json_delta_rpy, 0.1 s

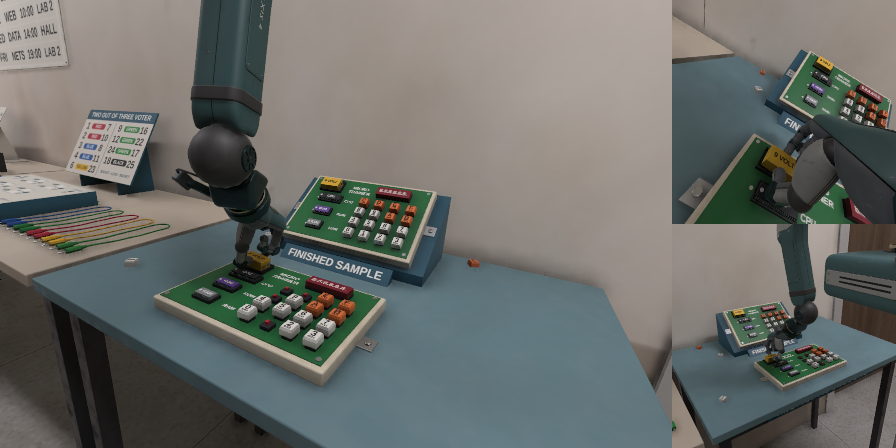R 449 143 30, 0 23 -97, 100 -1 0, 12, tips 18 28 106, 17 65 108, 6 45 63. Base. Camera 63 -249 272, 82 50 -29, 53 -85 5

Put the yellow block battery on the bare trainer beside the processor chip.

{"arm": {"position": {"x": 0.6, "y": 1.2, "z": -1.0}, "grip": 0.00}}
